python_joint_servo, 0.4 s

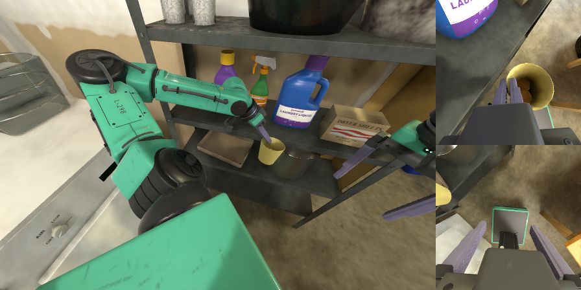R joints 120 11 -96 74 -61 98 -117, 388 47 443, 0 0 -100, 0 -100 0, 80. L joints 44 116 -50 137 105 -38 21, 426 321 319, 52 -30 -80, -12 -95 28, 5. Torso joints 667. Camera 89 72 707, 31 59 -75, 89 -46 0
right.servo_j([2.096, 0.195, -1.684, 1.293, -1.073, 1.705, -2.039])
right.gripper.move(0.080)
left.servo_j([0.773, 2.023, -0.872, 2.383, 1.830, -0.668, 0.369])
left.gripper.move(0.005)
torso.move(0.667)

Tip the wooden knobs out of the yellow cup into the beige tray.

right.servo_j([2.097, 0.195, -1.684, 1.294, -1.072, 1.705, -2.038])
left.servo_j([0.536, 1.888, -0.981, 2.386, 1.192, -0.540, 0.786])
left.gripper.move(0.000)
